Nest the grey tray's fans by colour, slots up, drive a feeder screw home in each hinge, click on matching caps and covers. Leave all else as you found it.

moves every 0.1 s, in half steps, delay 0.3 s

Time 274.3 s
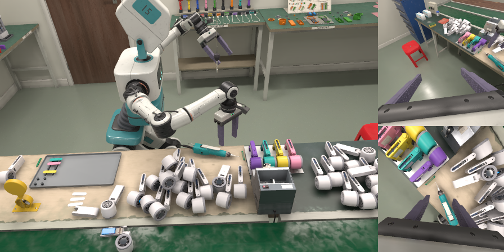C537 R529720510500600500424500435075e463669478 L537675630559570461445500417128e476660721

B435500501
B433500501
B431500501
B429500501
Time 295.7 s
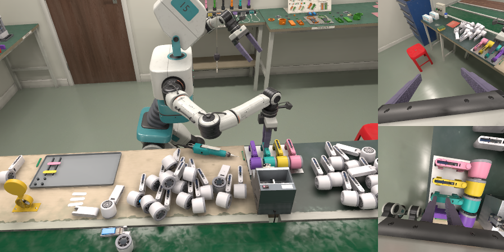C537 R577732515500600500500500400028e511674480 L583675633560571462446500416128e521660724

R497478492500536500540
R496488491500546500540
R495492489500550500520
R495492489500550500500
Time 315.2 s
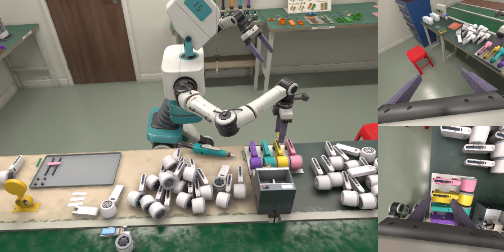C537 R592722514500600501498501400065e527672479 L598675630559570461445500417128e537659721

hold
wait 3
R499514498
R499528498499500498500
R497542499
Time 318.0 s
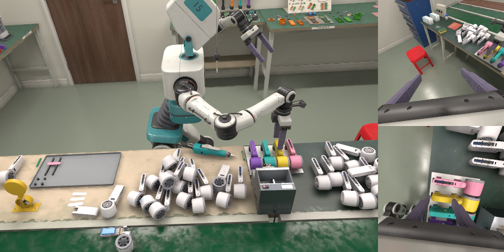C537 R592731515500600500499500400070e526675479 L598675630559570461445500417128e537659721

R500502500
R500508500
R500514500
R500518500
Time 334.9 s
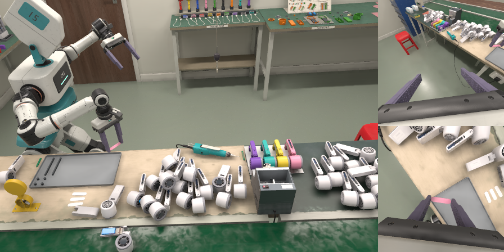C537 R404720509500600500436500423065e333672480 L411675632559570461445500417128e347659723

B574500500
B575500501
B576500501
B576500500
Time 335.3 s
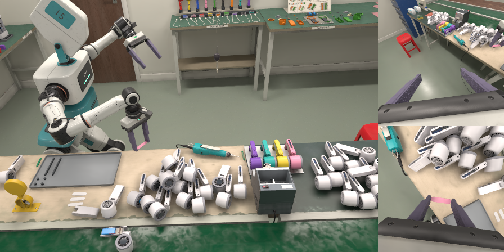C537 R436720508500600500436500423065e365672480 L443675632559570461445500417128e378659723

B575500500
B574500500
B574500501
B574500501
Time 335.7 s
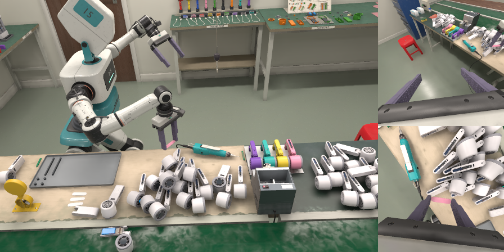C537 R473720508500600500436500423065e406672479 L480675631559570461445500417128e419659722

B572500500
B570500500
B569500500
B568500500
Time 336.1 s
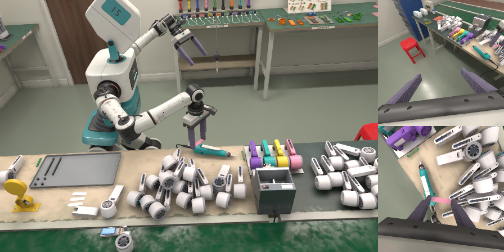C537 R502720508500600500436500423065e431672479 L509675631559570461445500416128e443659722

B565500500
B562500501
B560500501
B558500500
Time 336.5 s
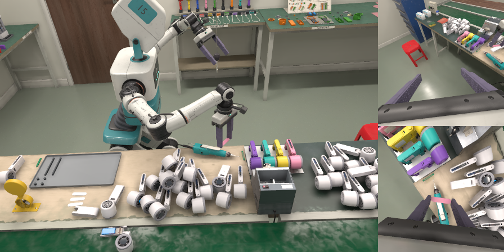C537 R532720507500600500436500423065e461672478 L539675631559571461445500417128e474659722

B555500500
B551500500
B547500500
B544500500
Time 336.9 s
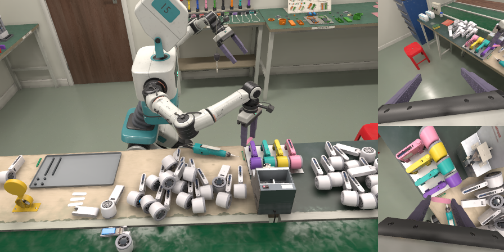C537 R558720507500600500436500423065e488672478 L565675631559571461445500416128e500659722

B541500500
B537500500
B533500500
B529500501
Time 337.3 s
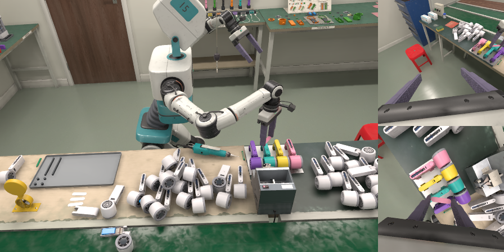C537 R580720507500600500436500423065e513672478 L587675630559570461445500416128e526659721

B525500501
B521500500
B517500500
B513500500
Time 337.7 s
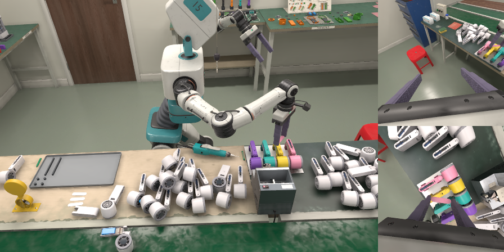C537 R593720507500600500436500423065e527672478 L600675631559571461445500416128e538659721

B508500500
hold
hold
hold
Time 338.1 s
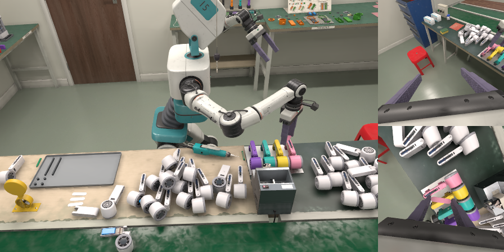C537 R599720507500600500436500423065e532672478 L606675630559571461445500416128e544659721

hold
hold
R502500503500494500500
R506502505500484500500
R511502512500470500500
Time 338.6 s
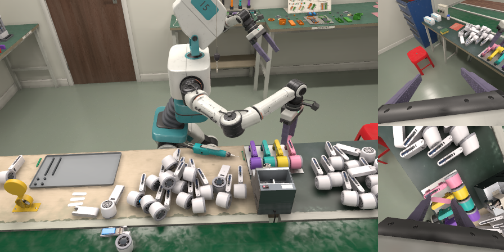C537 R599720507500600500436500423065e532672478 L606675630559570461445500416128e544659721

R516504516500458500500
R518504519500452500500
R518504519500448500500
R518504519499450498500
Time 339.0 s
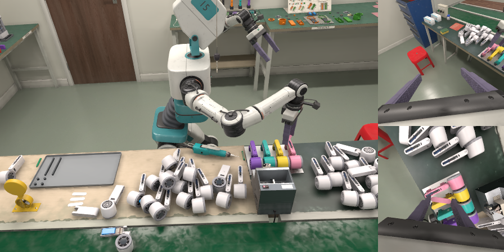C537 R601721509500600500450500414065e535672479 L606675630559570461445500416128e544659721

R517506518499454498500
R512504514500466500500
R508502509500480500500
R503500505500490500500
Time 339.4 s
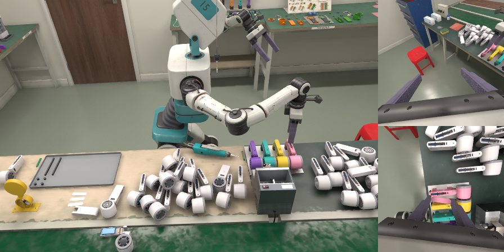C537 R604721512500600500481500402065e538672482 L606675630559570461445500416128e544659721

hold
hold
hold
hold
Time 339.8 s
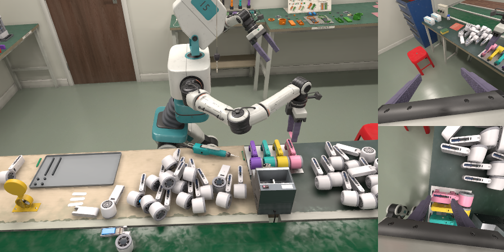C537 R606722515501600500499500400065e540672483 L606675630559570461445500416128e544659721

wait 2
R500514500
R499528498500498500500
R499542498
R497546499
R497538499
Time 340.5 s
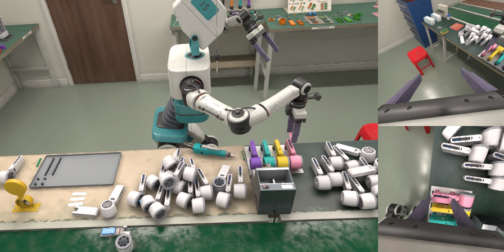C537 R606725515500600500499500400065e540673483 L606675630559570461445500416128e544659721

R500524500501500502510
R500510500501500502506
hold
hold
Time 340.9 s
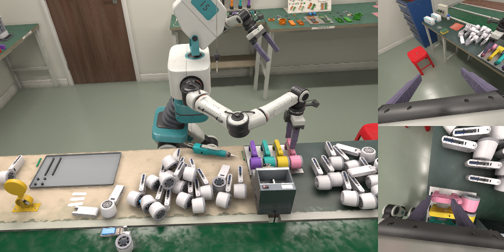C537 R606733514500600500500500400065e539676482 L606675630559570461445500416128e544659721

hold
hold
hold
hold
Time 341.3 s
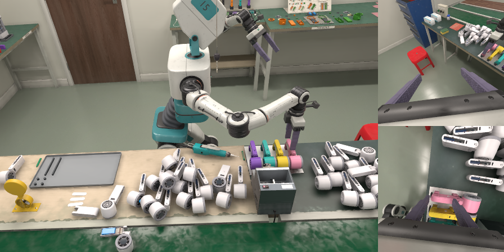C537 R606733514500600500500500400071e539676482 L606675630559570461445500416128e544659721

R502494499
R502488499
R501490502
hold
hold
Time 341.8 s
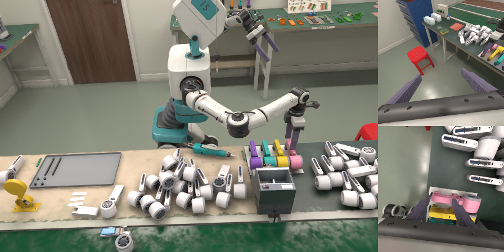C537 R606732514500600500500500400071e539676482 L606675630559570461445500416128e544659721

R500500500500500500460
R500500500500500500460
R500500500500500500460
R500500500500500500463
hold
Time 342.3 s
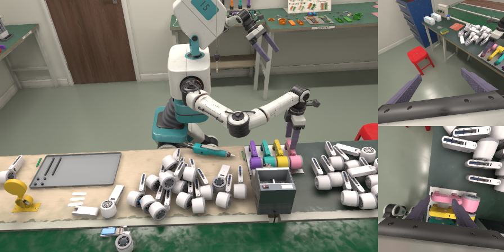C537 R606731515500600500500500400071e539676482 L606675630559570461445500416128e544659721

hold
hold
R500506500
R500514500
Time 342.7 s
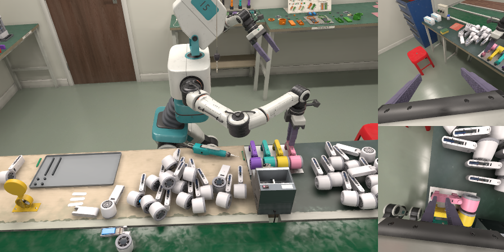C537 R606731515500600500500500400028e539676482 L606675630559570461445500416128e544659721

R499520498
R499522498
R499530498
R499538498
hold
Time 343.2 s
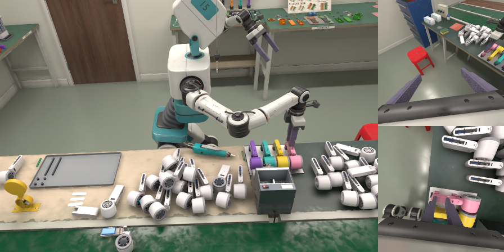C537 R606733515500600500500500400028e539676482 L606675631559570461445500416128e544659721

hold
hold
R499522498
R499506498
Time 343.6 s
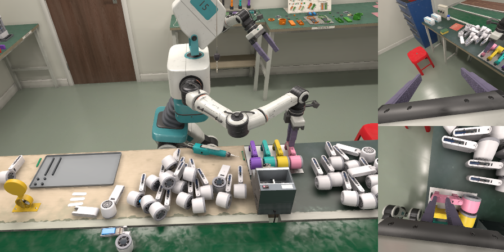C537 R606733515501600500500500400028e539676482 L605675631559570461445500416128e544659721

R499482498
R497458499500502500540e501478502
R494450499501512497540
R491462494500524500540
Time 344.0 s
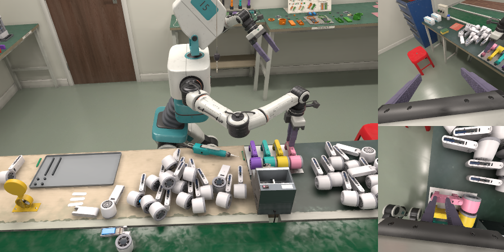C537 R606733514500600500500500400028e539676482 L606675630559570461445500416128e544659721

R489478491500536500540
R486488490500546500525
R483492490500550500500
R483494490500550500500
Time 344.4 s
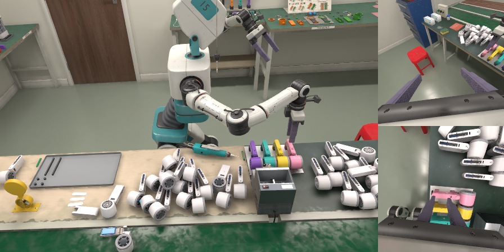C537 R605724514500600500487500401060e538672482 L606675630559570461445500416128e544659721

R485494489500548500500
R485492489501548502500
R486494490501546502500
R487494492500540500500
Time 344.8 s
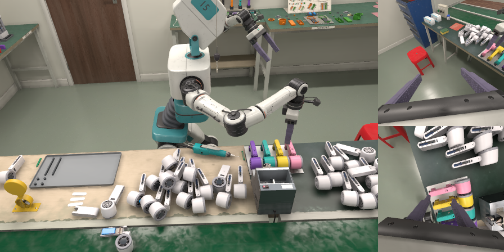C537 R601722511501600500452500412068e535672479 L606675630559570461445500416128e544659721

R489496495500528500500
R493498497500518500500
hold
hold
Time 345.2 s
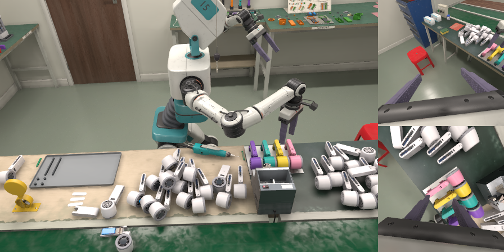C537 R598720509500600500427500432074e532672478 L606675630559570461445500416128e544659721

R500500500
hold
hold
hold
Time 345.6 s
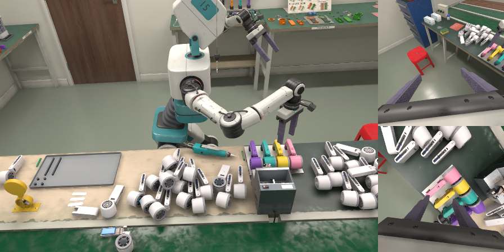C537 R598720509500600500423500436074e532672478 L606675630559570461445500416128e544659721

hold
hold
hold
hold
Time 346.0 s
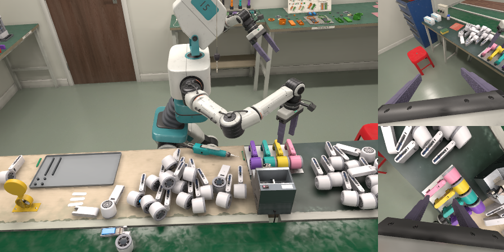C537 R598720509500600500423500436074e532672478 L606675630559570461445500416128e544659721

hold
hold
hold
hold
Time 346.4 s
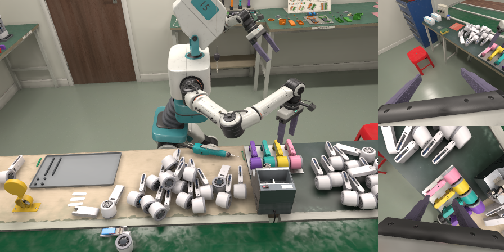C537 R598720509500600500423500436074e532672478 L606675630559570461445500416128e544659721

done
